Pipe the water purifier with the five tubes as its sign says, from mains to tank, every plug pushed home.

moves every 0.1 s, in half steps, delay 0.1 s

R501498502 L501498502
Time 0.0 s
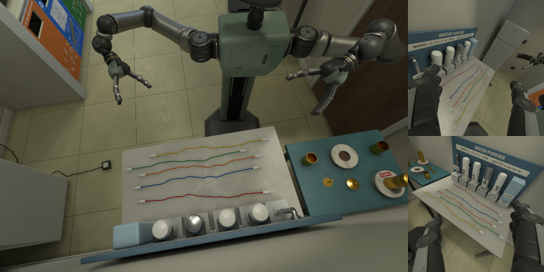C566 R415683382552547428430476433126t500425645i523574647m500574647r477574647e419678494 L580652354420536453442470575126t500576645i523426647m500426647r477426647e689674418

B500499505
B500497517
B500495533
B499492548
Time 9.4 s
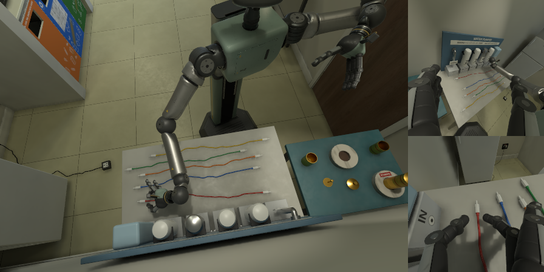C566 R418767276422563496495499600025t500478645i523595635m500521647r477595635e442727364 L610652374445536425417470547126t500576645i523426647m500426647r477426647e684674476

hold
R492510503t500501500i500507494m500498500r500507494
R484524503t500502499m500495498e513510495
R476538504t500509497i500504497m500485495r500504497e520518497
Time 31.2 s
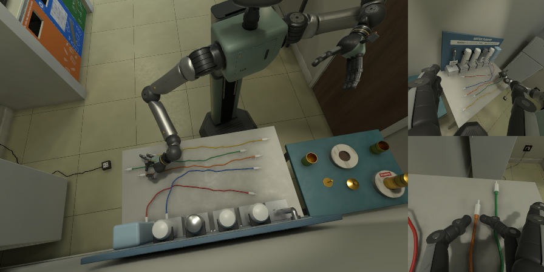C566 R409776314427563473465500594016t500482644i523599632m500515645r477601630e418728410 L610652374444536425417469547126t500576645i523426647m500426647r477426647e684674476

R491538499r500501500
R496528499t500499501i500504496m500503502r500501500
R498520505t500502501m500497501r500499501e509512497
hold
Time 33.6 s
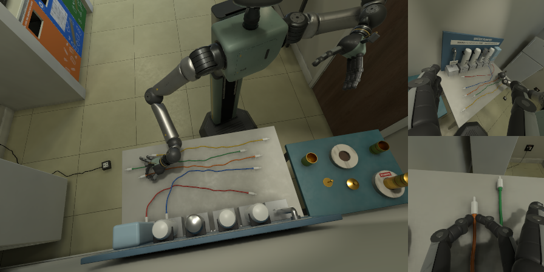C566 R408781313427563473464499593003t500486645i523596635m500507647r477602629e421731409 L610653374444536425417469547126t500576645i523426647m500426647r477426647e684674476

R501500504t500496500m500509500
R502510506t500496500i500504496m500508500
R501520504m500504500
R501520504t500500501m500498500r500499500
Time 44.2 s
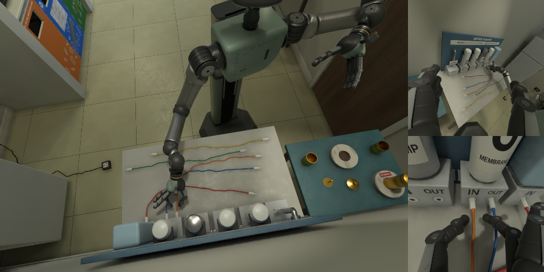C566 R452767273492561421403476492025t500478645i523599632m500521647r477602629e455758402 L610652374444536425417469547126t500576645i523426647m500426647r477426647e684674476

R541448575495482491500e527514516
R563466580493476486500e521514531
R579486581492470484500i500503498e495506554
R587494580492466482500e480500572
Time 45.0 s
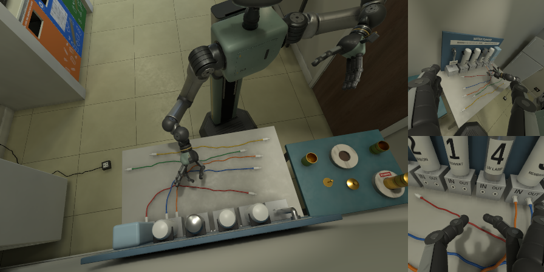C566 R481756304532550420410491458026t500477645i523601630m500521647r477603629e458761424 L610652374444536425417469547126t500576645i523426647m500426647r477426647e684674476

R589496573492466482500
R580496566492470484500
R566496556493474486500
R545498539494482489500
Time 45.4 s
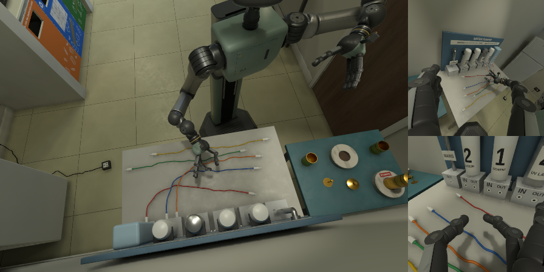C566 R501755320556540428422498438026t500477645i523602629m500521647r477603629e463761437 L610652374444536425417469547126t500576645i523426647m500426647r477426647e684674476

R528500526496488493500
R513500514
hold
hold
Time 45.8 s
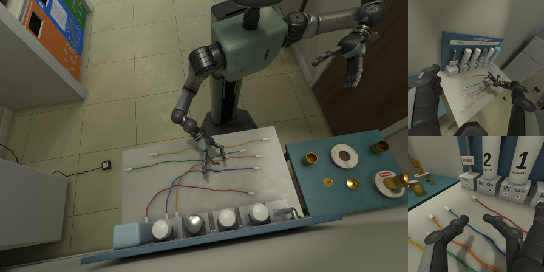C566 R509755326565534432428499431026t500477645i523602629m500521647r477603629e466761441 L610652374444536425417469547126t500576645i523426647m500426647r477426647e684674476

R498498501
hold
B499494496
B497484488
B495473479
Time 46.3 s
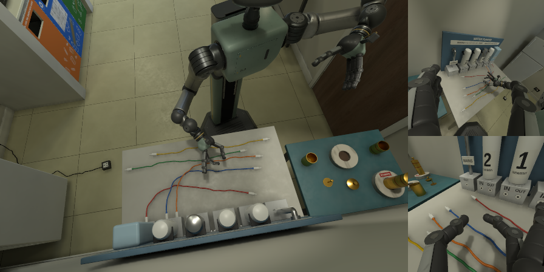C566 R508755326565534432428499431026t500477645i523602629m500521647r477603629e465761441 L610653374444536425417469547126t500576645i523426647m500426647r477426647e684674475

B493463472
B492453464
B490445459
B488440454
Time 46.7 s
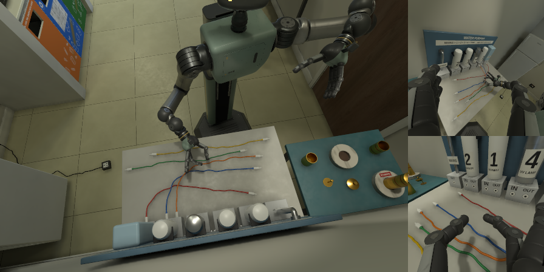C566 R482755325559534427422499437026t500477645i523602629m500521647r477603629e449761444 L587652365438536430421469554126t500576645i523426647m500426647r477426647e670674459

B487437452
B487435450
B487436451
B487438452
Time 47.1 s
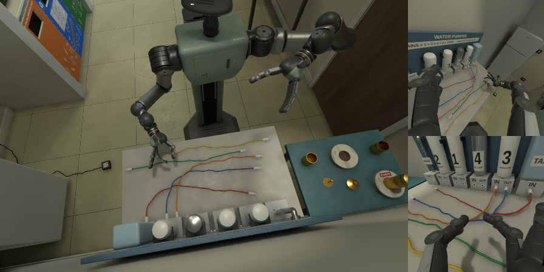C566 R436755329548534419414500449026t500477645i523602629m500521647r477603629e420761451 L545652353429536440430469565126t500576645i523426647m500426647r477426647e641674435

B488442455
B490449461
B492456466
B494465473
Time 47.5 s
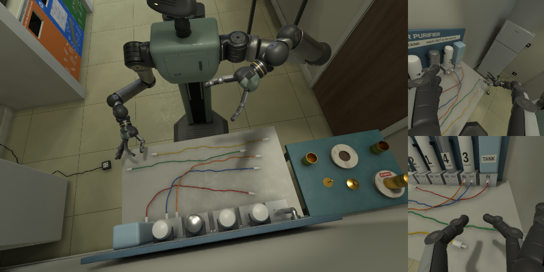C566 R394755339537534414408500461026t500477645i523602629m500521647r477603629e395761462 L505652348422536450439470573126t500576645i523426647m500426647r477426647e612674417

R504498501500500500500 B496477482
B498488491
B500494495
B503491492
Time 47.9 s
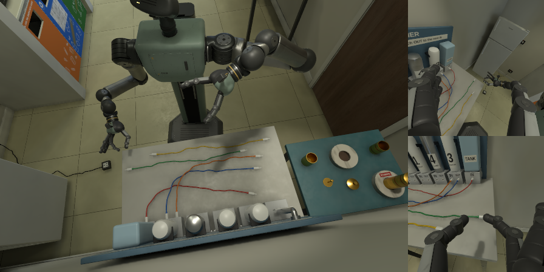C566 R375755345532534412406500466026t500477645i523602629m500521647r477603629e384761468 L487652347419536455444470577126t500576645i523426647m500426647r477426647e598674410

B506480483
B509467474
B511457466
B512449459
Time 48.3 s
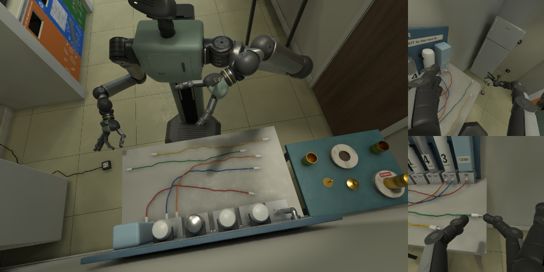C566 R365754347527534410404499471026t500477645i523602629m500521647r477603629e377761469 L477653344416535459448469579126t500576645i523426647m500426647r477426647e587674400

B513442454
B515438450
B515438449
B514437448
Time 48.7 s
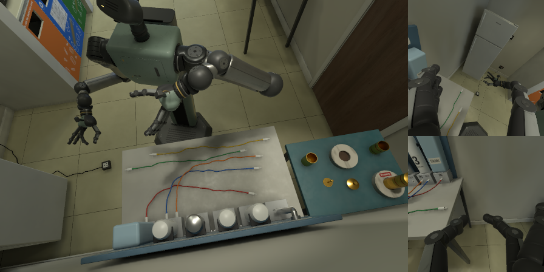C566 R325755355515534407401500484026t500477645i523602629m500521647r477603629e355761475 L435652337412536470459469586126t500576645i523426647m500426647r477426647e554674378

B514438450
B514441452
B513448457
B511456463
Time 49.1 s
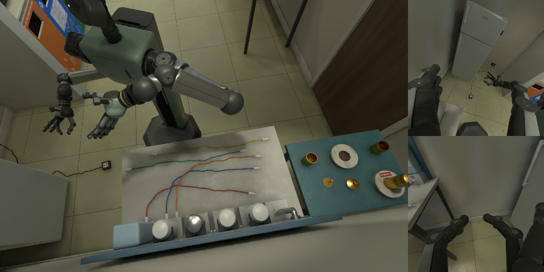C566 R284755371501534406400500499026t500477645i523602629m500521647r477603629e332761485 L390652337408536484472469591126t500576645i523426647m500426647r477426647e515674359

B509465471
B506476480
B503487489
hold
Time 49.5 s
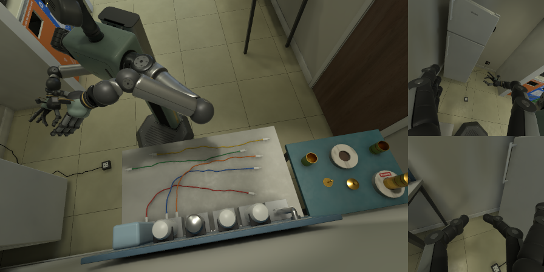C566 R260755384492534406400500508026t500477645i523602629m500521647r477603629e320761492 L363652340407537493481470593126t500576645i523426647m500426647r477426647e490674350

hold
hold
hold
hold
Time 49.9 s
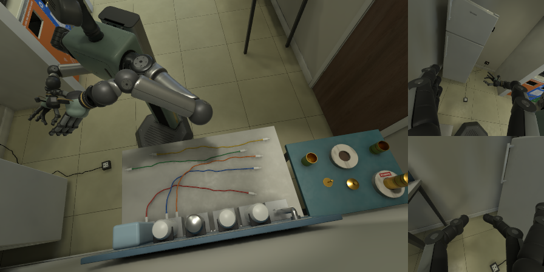C566 R261755384492534406400500509026t500477645i523602629m500521647r477603629e319761493 L363652340407536493481469593126t500576645i523426647m500426647r477426647e488674350

hold
hold
hold
hold
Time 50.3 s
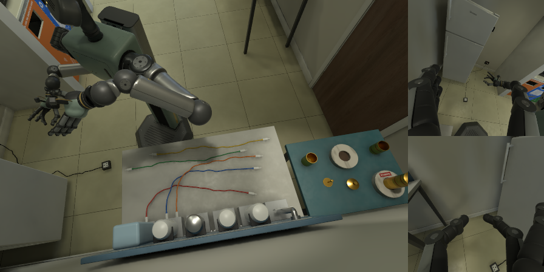C566 R260755384492534406400500509026t500477645i523602629m500521647r477603629e319761492 L362652340407536493481469593126t500576645i523426647m500426647r477426647e488674350

hold
Li500499500r500499500
Li500492496r500492496
Li500484492r500484492
Li500481489r500481489
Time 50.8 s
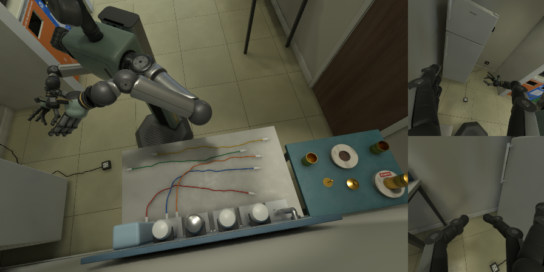C566 R260755384492534406400500509026t500477645i523602629m500521647r477603629e319761493 L362652340407536493481469593126t500576645i523424646m500426647r477424646e488674350

Li500483489r500483489
Li500487491r500487491
Li500491493r500491493
Li500495496r500495496
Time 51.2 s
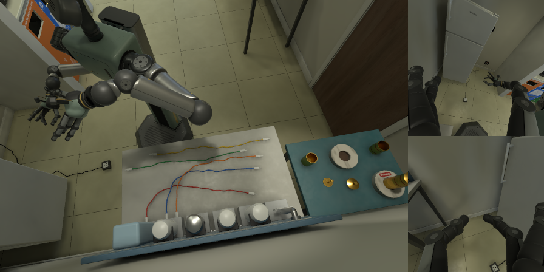C566 R260755384491534406400500509026t500477645i523602629m500521647r477603629e319761493 L362652340407536493481469593126t500576645i523402633m500426647r477402633e488674350

hold
L499500498504498501500t500497500m500503500
L497502486512492504500t500493500m500507500
L497506472525484506500t500491500m500509500
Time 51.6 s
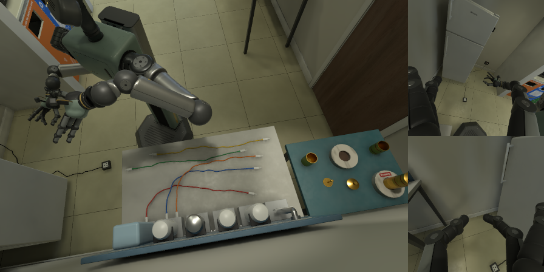C566 R260755384491534406400500509026t500477645i523602629m500521647r477603629e319761492 L362653339407536493480467592126t500574645i523398630m500428647r477398630e488674350

L496510453539476510500t500490500m500510500
L498516437549470515500t500490500m500510500
L499522430556464517500t500492500m500511500
L501526428562460519500t500494500m500511500
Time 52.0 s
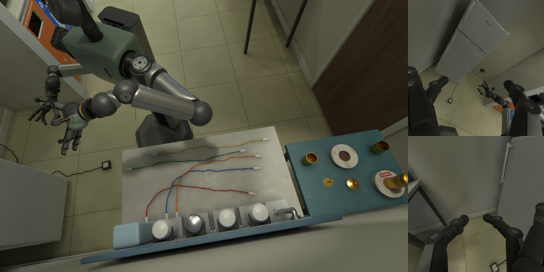C566 R260755384492534406400500509026t500477645i523602629m500521647r477603629e319761492 L361656327406532486468438572104t500562646i523398629m500441647r477398629e488676350

L501528428562458521500t500494500m500511500
L504530431560456522500t500494499m500511500
L504530437558456522500t500493499m500511500
L505532441559456524500t500492499m500511500
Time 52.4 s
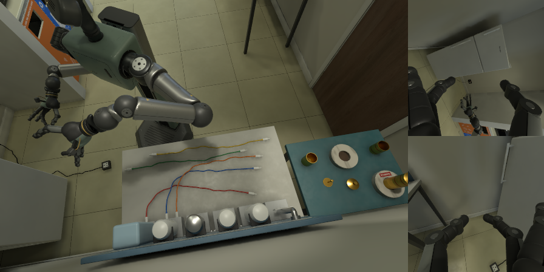C566 R260755384491534406400500509026t500477645i523602629m500521647r477603629e319761493 L361662310409529471464410524083t500555645i523398629m500454647r477398629e489680350

L506530445558456527500t500491500m500512500
L507530447555454530500t500491500m500512500
L508530451553454532500t500491500m500512500
L512528454550454536500t500491500m500512500
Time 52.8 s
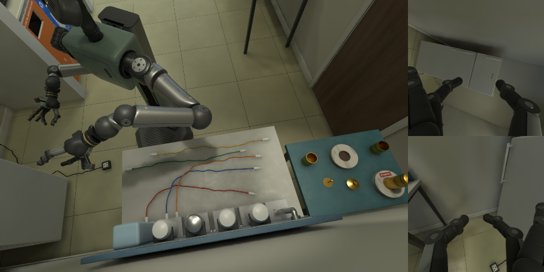C566 R260755384491534406400500509026t500477645i523602629m500521647r477603629e319761493 L363670297416528454484405473060t500546645i523398629m500468647r477398629e488682349

L514528455549452538500t500491500m500506500
L515526459545454539500t500490500m500505500
L516526461542454543500t500489500e493510492
L517526463539452546500t500488500e490510489
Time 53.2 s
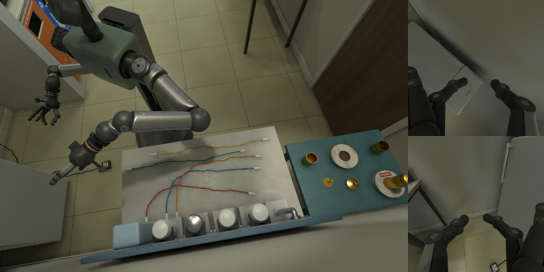C566 R260755384491534406400500509026t500477645i523602629m500521647r477603629e319761493 L366676286427526436524423441041t500536645i523398629m500477647r477398629e486685348

L522526465536452549500
L524526466533452552500t500492498i500501501m500514496r500501501
L526524470527452554500t500499500i500500499m500501500r500500499
L529524473523454555500t500497500
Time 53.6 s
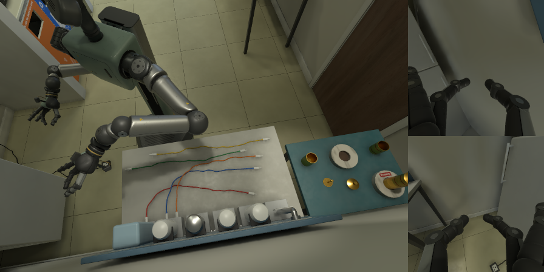C566 R260755384491534406400500509026t500477645i523602629m500521647r477603629e319761493 L371682277445522420569458441024t500525645i523398630m500484645r477398630e484688346

L532524476520454559500
L533524480516454560500t500497500i500498498r500498498
L537526485514454561500i500498498r500498498
L540528488511456564500m500499500
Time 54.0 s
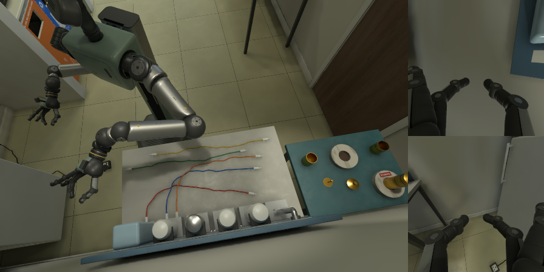C566 R260755384491534406400500509026t500477645i523602629m500521647r477603629e319761493 L378688271467516407594502467026t500523645i523401633m500480647r477401633e481694344

L544530491509456564500
L547530496509458564500i500498498r500498498
L547530501507458563500
L548532505505458564500
